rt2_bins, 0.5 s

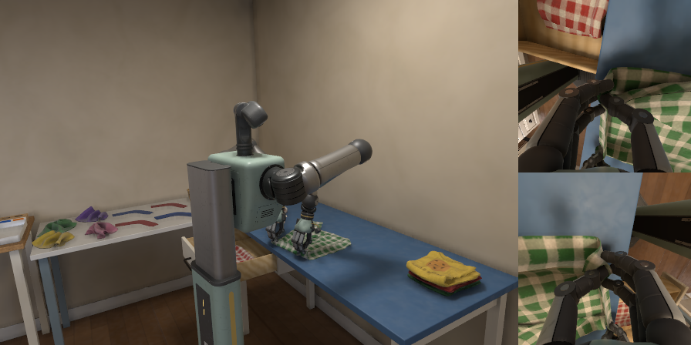R 323 -19 883, -22 3 -97, -97 1 22, 0, tips 0 -3 141, 23 4 144, 0 14 148, -23 0 142. L 323 174 881, -22 -3 -97, 97 0 -22, 0, tips 0 2 142, 23 3 142, 0 -15 148, -23 -4 145. Base. Camera -669 -1098 1559, 57 80 -21, 81 -59 -5

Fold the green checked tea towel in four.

0 127 126 121 128 128 128 255 128 128 128 128 128 128 128 128 128 128 128 128 127 128 123 128 128 128 255 128 128 128 128 128 128 128 128 128 128 128 128 128 128 128
